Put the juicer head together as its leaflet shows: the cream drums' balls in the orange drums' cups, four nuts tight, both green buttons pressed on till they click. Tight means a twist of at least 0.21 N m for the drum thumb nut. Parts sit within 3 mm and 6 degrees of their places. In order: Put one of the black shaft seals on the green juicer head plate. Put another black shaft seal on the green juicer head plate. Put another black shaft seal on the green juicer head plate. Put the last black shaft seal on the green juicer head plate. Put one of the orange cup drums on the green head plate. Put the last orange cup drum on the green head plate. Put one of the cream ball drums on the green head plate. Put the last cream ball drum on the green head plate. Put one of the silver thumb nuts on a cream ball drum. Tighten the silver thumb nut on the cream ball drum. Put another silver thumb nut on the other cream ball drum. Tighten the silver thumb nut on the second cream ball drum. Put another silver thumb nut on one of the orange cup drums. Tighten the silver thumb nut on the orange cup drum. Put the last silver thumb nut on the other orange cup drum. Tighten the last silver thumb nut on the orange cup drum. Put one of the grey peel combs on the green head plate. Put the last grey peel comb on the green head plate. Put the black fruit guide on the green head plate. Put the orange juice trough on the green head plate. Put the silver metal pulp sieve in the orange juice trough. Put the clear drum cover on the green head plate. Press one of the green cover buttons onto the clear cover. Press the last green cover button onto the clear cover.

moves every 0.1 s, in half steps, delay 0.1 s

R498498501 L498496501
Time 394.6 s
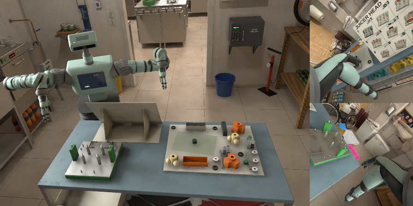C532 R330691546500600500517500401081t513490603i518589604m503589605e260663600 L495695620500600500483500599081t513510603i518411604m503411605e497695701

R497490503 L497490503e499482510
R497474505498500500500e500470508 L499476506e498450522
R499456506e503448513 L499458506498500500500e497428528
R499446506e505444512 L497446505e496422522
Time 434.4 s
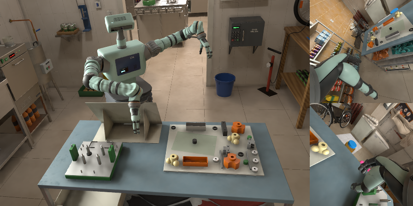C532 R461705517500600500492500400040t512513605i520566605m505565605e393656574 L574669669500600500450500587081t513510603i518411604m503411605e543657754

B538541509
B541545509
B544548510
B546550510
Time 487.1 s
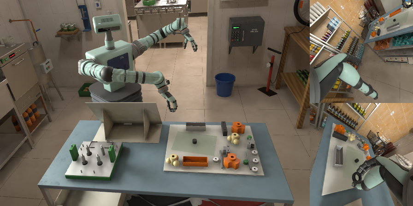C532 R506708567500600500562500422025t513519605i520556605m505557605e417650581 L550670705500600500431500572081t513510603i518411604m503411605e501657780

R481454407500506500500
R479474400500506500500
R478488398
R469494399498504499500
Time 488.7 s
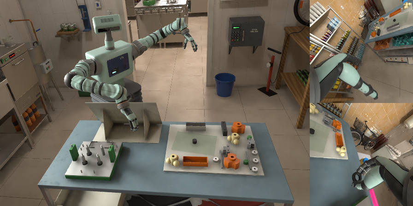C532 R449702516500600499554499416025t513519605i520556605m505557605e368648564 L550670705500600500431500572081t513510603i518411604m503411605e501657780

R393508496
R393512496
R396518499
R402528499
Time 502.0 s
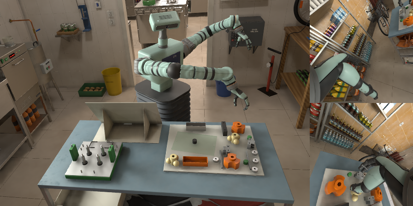C532 R603705553500600500569500428045t512510605i520568605m506569605e513648568 L644670690500600500431500572081t513510603i518411604m503411605e595657765

E422500
E397500
E389500
E401500
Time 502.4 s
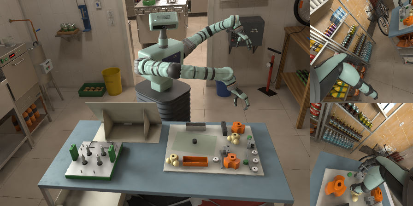C532 R604705553500600500569500428045t512510605i520568605m506569605e513648568 L644670690500600500431500572081t513510603i518411604m503411605e595657765

E430500
hold
hold
hold
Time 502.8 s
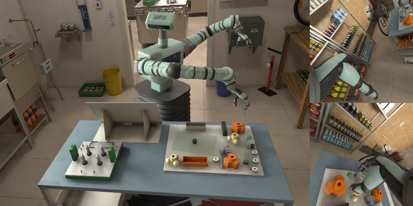C532 R603705553500600500569500428045t512510605i520568605m506569605e513648568 L644670690500600500431500572081t513510603i518411604m503411605e595657765

hold
hold
hold
R496500501
R496518501
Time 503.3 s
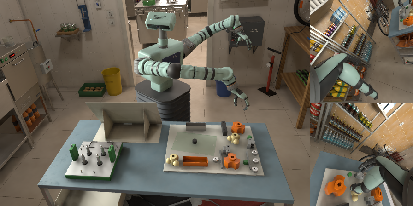C532 R603705553500600500569500428045t512510605i520568605m506569605e513648568 L644670690500600500431500572081t513510603i518411604m503411605e595657765

R496538500
R497552497
R497560499
R496558500
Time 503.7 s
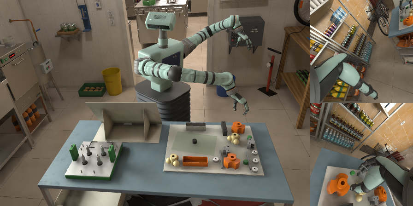C532 R603715553500600500569500428045t512510605i520568605m506569605e514653568 L644670690500600500431500572081t513510603i518411604m503411605e595657765

R496548500
R496534501
R496524501
R496514501
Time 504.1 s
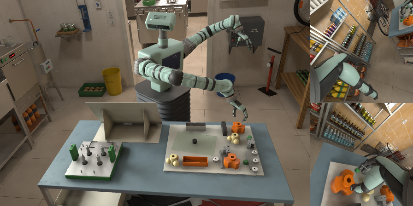C532 R603725553500600500569500428045t512510605i520568605m506569605e515659568 L644670690500600500431500572081t513510603i518411604m503411605e595657765

R496508500
hold
hold
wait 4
R497512503500498500500
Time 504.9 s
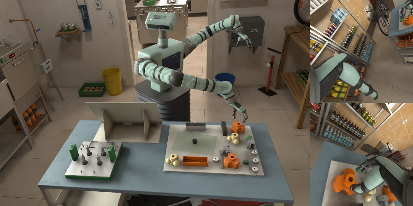C532 R603727553500600500569500428045t512510605i520568605m506569605e515661568 L644670690500600500431500572081t513510603i518411604m503411605e595657765

R497526503
R496530501
R496530501
R496526501
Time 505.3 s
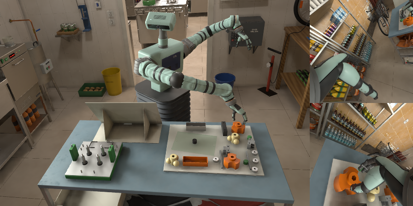C532 R603732553500600500570500428045t512510605i520568605m506569605e516664569 L644670690500600500431500572081t513510603i518411604m503411605e595657765

R498516501
hold
R496500501
Rt500503500i500497500m500497500
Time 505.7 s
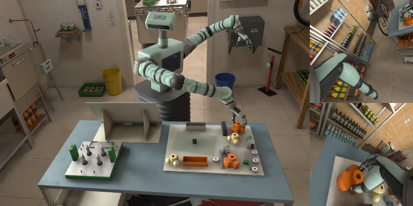C532 R603736553500600500570500428045t512510605i520568605m506569605e516667570 L644670690500600500431500572081t513510603i518411604m503411605e595657765

Rt500505500i500495500m500495500
Rm500495500
Rt500505500i500495500m500495500
Rt500505500i500495500m500495500
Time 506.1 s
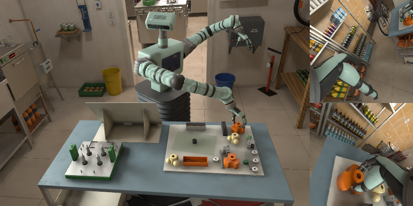C532 R603737553500600500570500428038t512514605i520564605m505564605e516667570 L644670690500600500431500572081t513510603i518411604m503411605e595657765

Ri500495500m500495500
Rt500500499i500501500m500498500
Rt501509498i500497499m500497499
Rt502519495i499492498m500493497
Rt502522495i499490498m500491497
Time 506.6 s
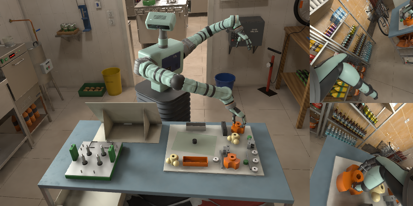C532 R603736553500600500570500428032t513516604i520561605m505561605e516667570 L644670690500600500431500572081t513510603i518411604m503411605e595657765

Ri499490498
Ri499489498m499490497
R496494500
R496490500
R498484501
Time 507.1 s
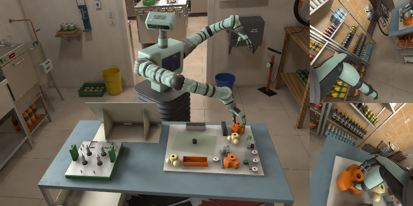C532 R603736553500600500570500428029t513519604i520561605m505560605e516667570 L644670690500600500431500572081t513510603i518411604m503411605e595657765

R498478501
R496474501
R496472500t501521494i498489497
R496474500t502523493i498487497m500489496
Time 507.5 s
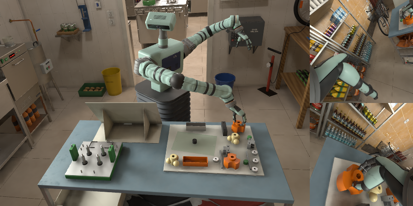C532 R603733553500600500570500428029t513519604i520561605m505560605e516664569 L644670690500600500431500572081t513510603i518411604m503411605e595657765

R496482501
hold
hold
hold
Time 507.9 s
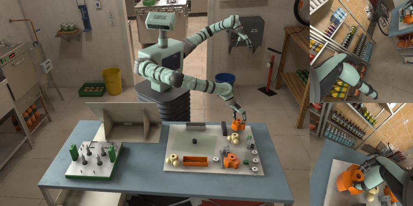C532 R603730554500600500570500428029t513519604i520561605m505560605e515662569 L644670690500600500431500572081t513510603i518411604m503411605e595657765

R497474499
R496452500
R496444501
R496446501
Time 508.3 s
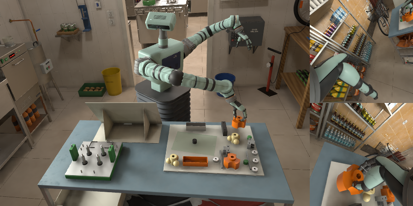C532 R603725553500600500570500428029t513519604i520561605m505560605e515659568 L644670690500600500431500572081t513510603i518411604m503411605e595657765

R496454501
R496466501
R497480499
R497490499
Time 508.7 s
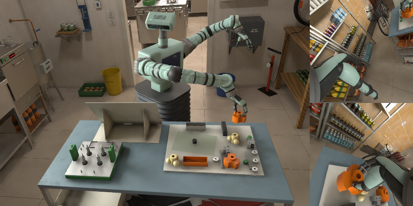C532 R603716553500600500570500428029t513519604i520561605m505560605e514654568 L644670690500600500431500572081t513510603i518411604m503411605e595657765

hold
hold
B496498499
B485492494
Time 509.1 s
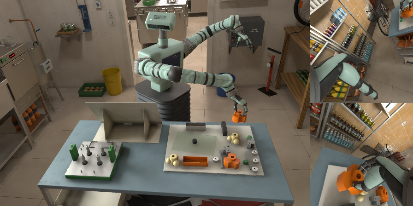C532 R603715553500600500570500428029t513519604i520561605m505560605e514653568 L644670690500600500431500572081t513510603i518411604m503411605e595657765

B472485489
Rt501523493 B462480486
B458478484
B461479485
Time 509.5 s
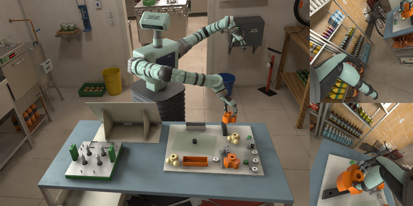C532 R585715554500600500567500426029t512519604i520561605m505560605e498652571 L631670690500600500433500575081t513510603i518411604m503411605e586658767

B471484489
B485492495
R520508495501498502500 B492493496
B487484493
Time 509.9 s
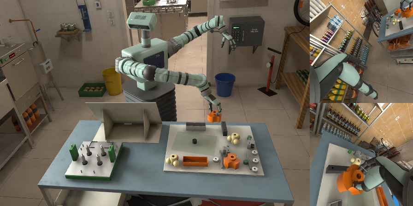C532 R568714556501600500565499424029t512519604i520560605m505560605e482654576 L617669690501600499435501576081t513510603i518411604m503411605e576657768

B477473489
R471484500 B470466485
B468465484
B472469486
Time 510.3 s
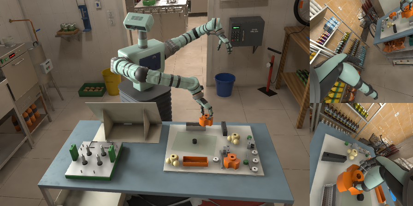C532 R555716552499600500563501423029t512519604i520560605m505560605e463653575 L608671685499600500438500578081t513510603i518411604m503411605e565657765

B481478491
hold
hold
hold
